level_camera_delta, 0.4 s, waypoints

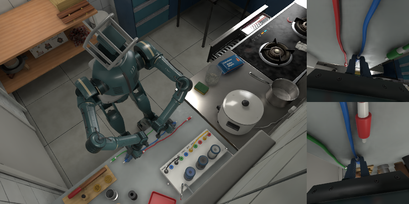R -230 1407 378, -50 76 -41, 63 0 -78, 13. L 72 1407 618, 50 77 40, -62 -1 78, 13. Base. Camera 1424, -4 87 49, 100 5 0

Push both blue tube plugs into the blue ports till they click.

R533387495506524456487 L505393475457476514487 B500500500
